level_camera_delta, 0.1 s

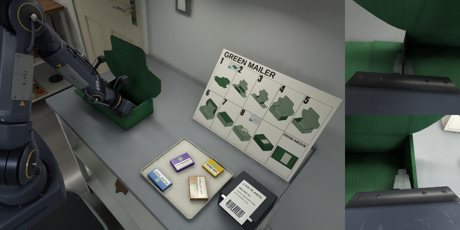R -140 677 735, 52 79 34, 73 -20 -65, 0. L -279 693 897, 37 85 37, 73 -2 -69, 2. Base. Camera 711, 0 68 73, 100 -1 0

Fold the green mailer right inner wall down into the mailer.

R504503503499499499501 L497512504501498501498 B500500500
